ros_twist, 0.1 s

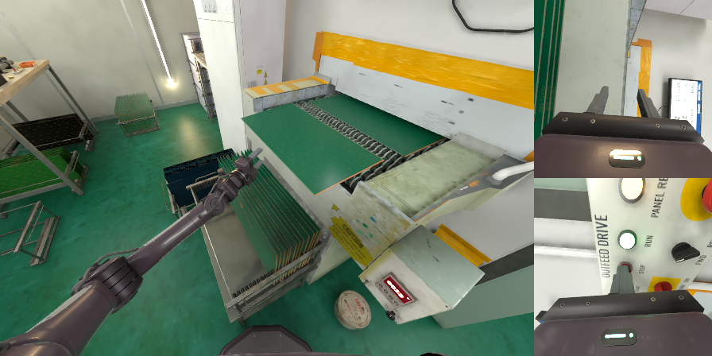R 402 -813 1349, 61 -79 5, -9 -13 -99, 0. L 728 8 864, 83 -56 6, -3 6 100, 52. Base. Head -2 44. Camera 136 -5 1320, 71 -2 -70, -3 -100 0

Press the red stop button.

right_twist: {linear: {x: 0.004, y: -0.017, z: 0.000}, angular: {x: 0.00, y: 0.00, z: 0.00}}
right_gripper: {position: 0.000}
left_twist: {linear: {x: 0.000, y: 0.000, z: 0.000}, angular: {x: 0.00, y: 0.00, z: 0.00}}
left_gripper: {position: 0.052}
cmd_vel: {linear: {x: 0.000, y: 0.000}, angular: {z: 0.00}}
head: {pan: 0.00, tilt: 0.00}
